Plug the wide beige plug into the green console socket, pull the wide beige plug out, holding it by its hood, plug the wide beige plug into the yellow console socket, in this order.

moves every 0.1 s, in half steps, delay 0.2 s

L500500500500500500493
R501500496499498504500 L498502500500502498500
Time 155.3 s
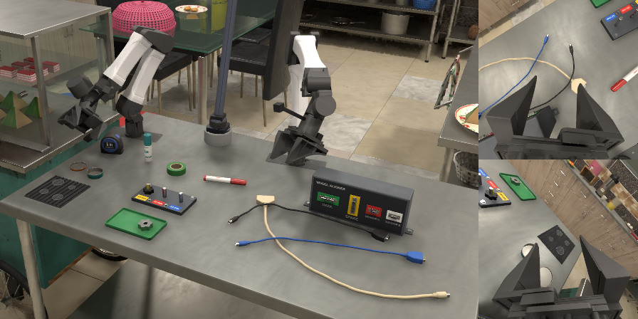C528 R388691634500535406429434476075 L532684586461580455453524585075

R504498490500494512500 L496504501499506496500
R510496477500484528500 L493510503498514489500
R516490464497476546500 L489516506497524483500
R518488452495470558500 L485522506495528479500
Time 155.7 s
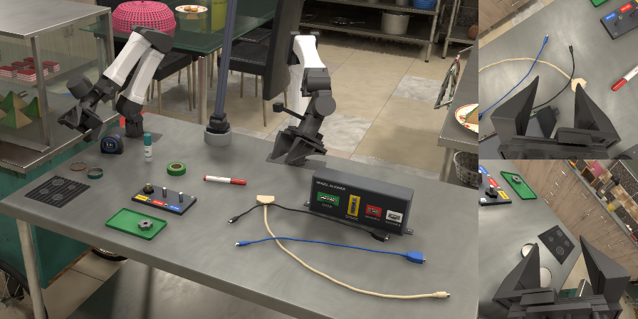C528 R389692633501535406433431473075 L532684586461581456456525586068

R519488446494468566500 L483520505494532477500
R519490442491466569500 L485518506492534476500
R519490442489466569500 L487518504492534476500
R522494439487468567500 L487518504494534477500
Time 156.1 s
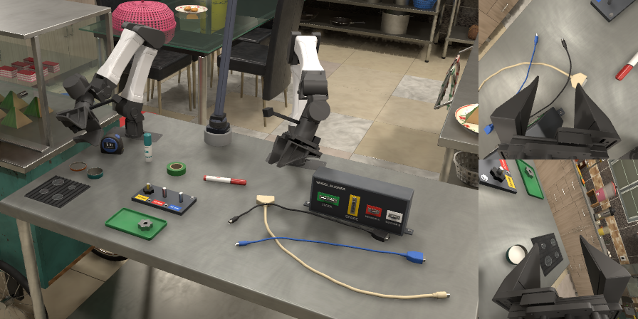C528 R393691626507535407464414465075 L529688588463584461474531591068

R522494437485468567500 L487520504494534477500
R525496433485466569500 L489520506494536477500
R523494433483466568500 L491520507494536477500
R525496431481468568500 L491518505494536477500
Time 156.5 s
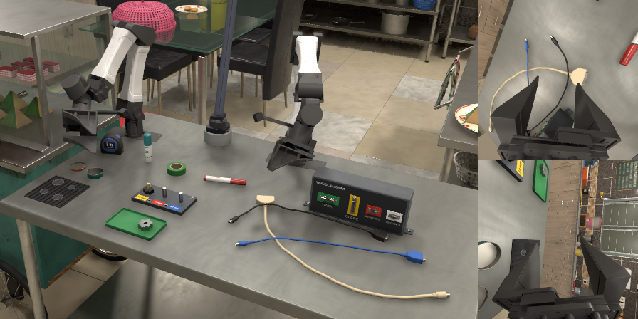C528 R398691614515534407518407469075 L526693590468588466504537593068

R529496432479468566500 L493520507495534479500
R534498428477468565500 L493520507495534479500
R536498427476468563500 L495520507495536479500
R540498427476470563500 L495518507495536479500
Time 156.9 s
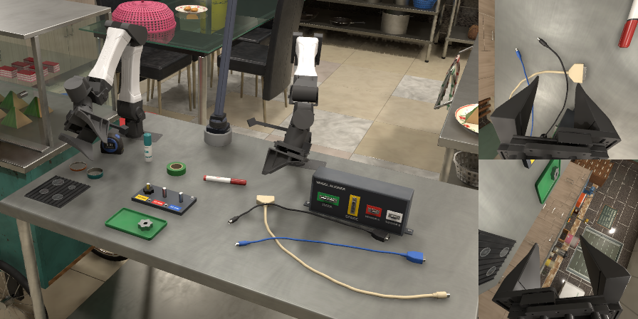C528 R405692603523532408562423488075 L525697592473591470531538587068

R544498426474468565500 L497520508495536479500
R550498425474468565500 L499520508495536479500
R554498426472470562500 L499518506497538479500
R563496425470470562500 L499518504497538479500
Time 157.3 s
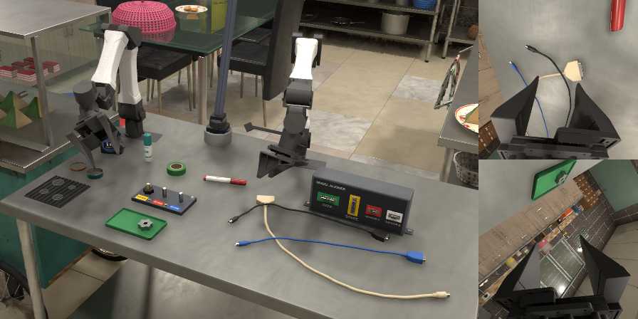C528 R413692590530529409588455515075 L524702594478594473555535576068

R566496428468470562500 L499518504497538479500
R572498428468470562500 L499516504497536479500
R577500433466470561500 L500516502497536479500
R585500439466470559500 L501516504499536480500
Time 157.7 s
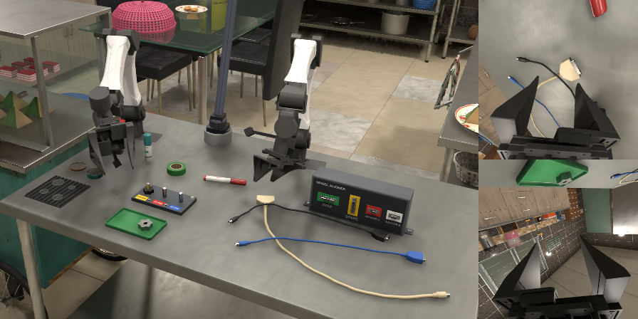C528 R425693577538527411592499539075 L524706596484596476577527558068

R592500442464470559500 L503516505499538480500
R600500445462470559500 L506514503499538480500
R607502452462470559500 L506514501499538482500
R612504461463472557500 L504514501501538482500
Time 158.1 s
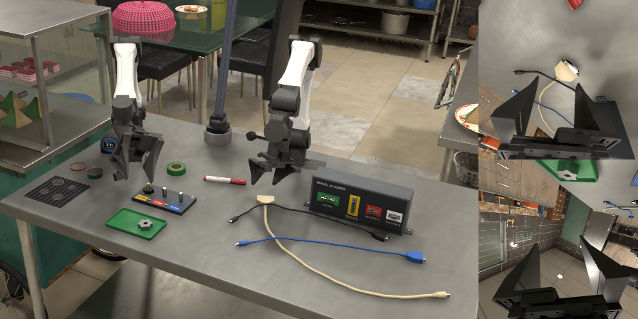C528 R442693566546524415574543552075 L524709597491597479591517537068

R619506466459472556500 L504514501501538480500
R623510475459472554500 L504512499501536480500
R628512484459472554500 L506510499501536482500
R629514492459472552500 L504508499500530486500
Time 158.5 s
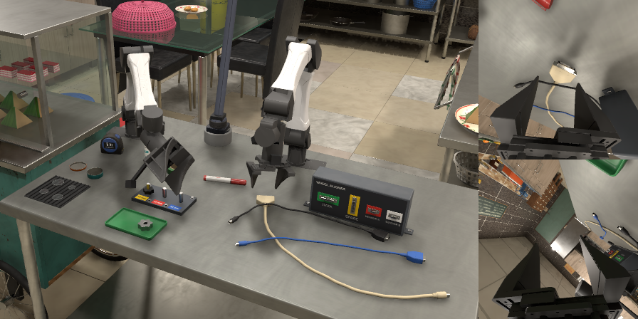C528 R463694560554523419539579548075 L525712598497598480599505513068

R628516500460472550500 L502506498500522490500
R609516503465478541500 L500502498499512492500
R580512505473484528500
R548506504483492516500 L501500496
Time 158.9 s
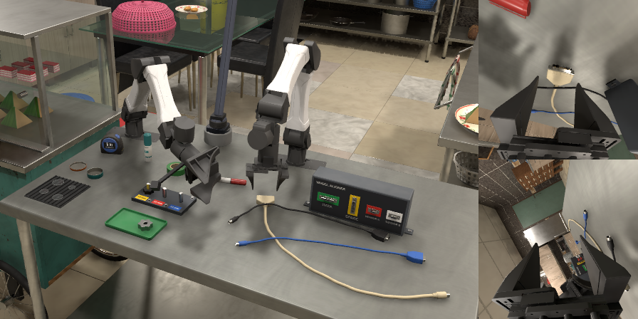C528 R487697560561523424500596529075 L526714598502598481600498496068

R524502500491496507500 L501500496500502498500
hold
hold
R505502495 L501502494
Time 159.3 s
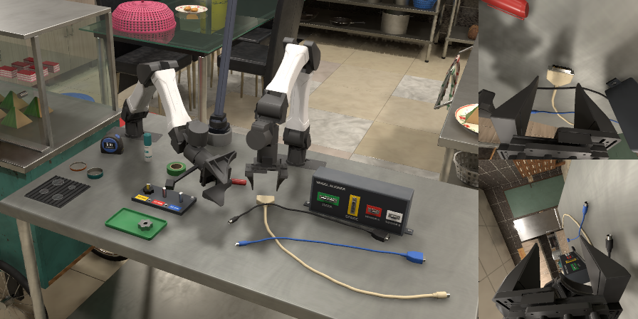C528 R495698561563523426490597521075 L526714598502598481600497495068

L503512492500504500500
L504522490
L504532488500504500500
L507540491
L507542495504502499500
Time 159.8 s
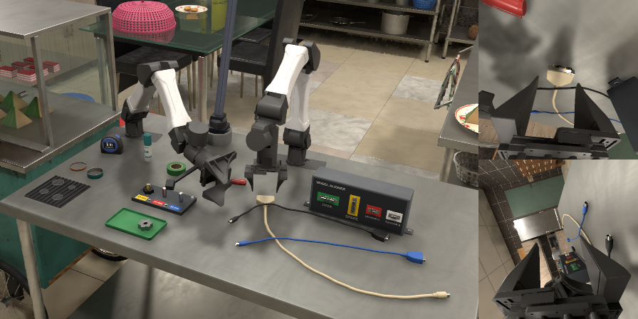C528 R495698561564523426490597521075 L526715597502598480600497494068

L505540497
L502534498
L502528500
hold
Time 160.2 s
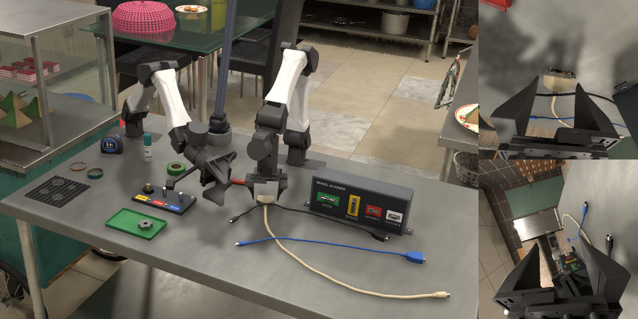C528 R495698561564523426490597521075 L527721595502598481600496493068

hold
L502520502
hold
L502522502
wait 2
L504522503504500501460
L504522503504500501460
L504520503502500498460
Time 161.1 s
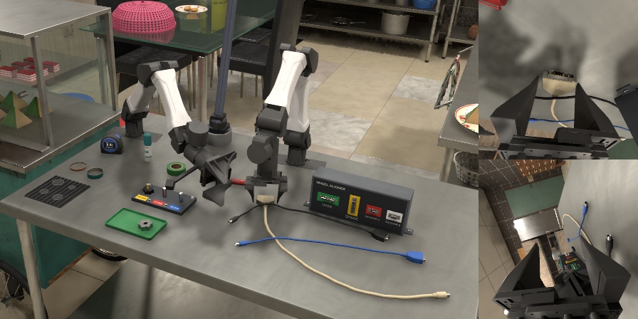C528 R495698561564523426490597521075 L527722595502598481600497493068

L502520502502500498490
L504522503502500498490
L504522501502500498490
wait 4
L504512501
R503500494 L505502495502502500500
R515500496496500499500 L515486480502508500500
R529500496494498499500 L531468460502512500500
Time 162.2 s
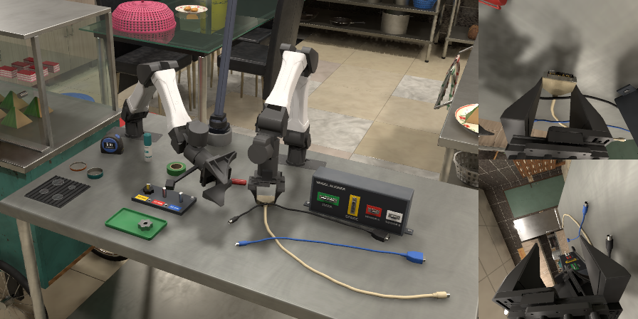C528 R496698561564522426490597521075 L527722595501598481600497492052

R558500505492496499500 L547460433502518500500
R583500513490492500500 L562460415500524502500
R602500522488490500500 L575464411497526504500
R609500527488490498500 L586468418497526504500
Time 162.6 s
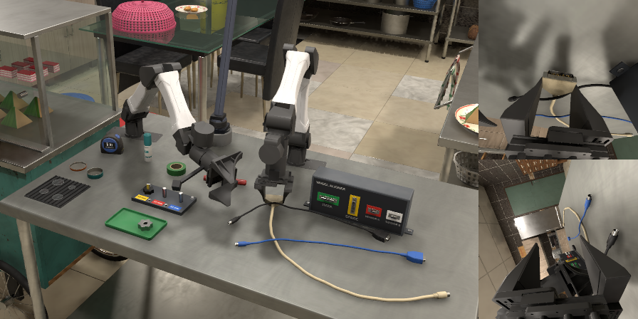C528 R502698562565520427490598518075 L534717587500599484598497482052

R608500533488490496500 L593472424497526504500
R607502537488490496500 L596476430495526503500
R597504538490492498500 L585480449496522501500
R587504538490492498500 L570486469496516501500
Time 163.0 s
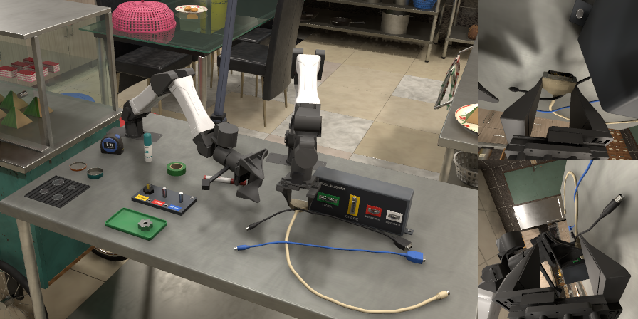C528 R523697568571515431490599511075 L550711572494598483594499465052

R568506531492494499500 L547492483
R547508522494496499500 L527496494498504502500
R528508515 L513498496
R514506504
